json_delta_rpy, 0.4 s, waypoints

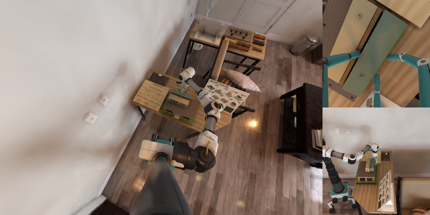R 643 -99 167, -13 3 -99, 97 -21 -13, 68, tips 0 -50 199, 30 20 198, -29 20 198. Base. Camera 33 5 1213, 35 7 -93, 20 -98 0

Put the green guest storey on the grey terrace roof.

{"arm": {"position": {"x": -1.0, "y": 0.5, "z": 8.9}, "grip": 0.47, "thumb": {"thumb_x": 0.0, "thumb_y": -1.6, "thumb_z": 0.0}, "index": {"index_x": 9.8, "index_y": 3.4, "index_z": 1.4}, "middle": {"middle_x": -9.8, "middle_y": 3.5, "middle_z": 1.4}}, "base": {"forward": 0.2, "left": 0.0, "turn_left": 0.0}}
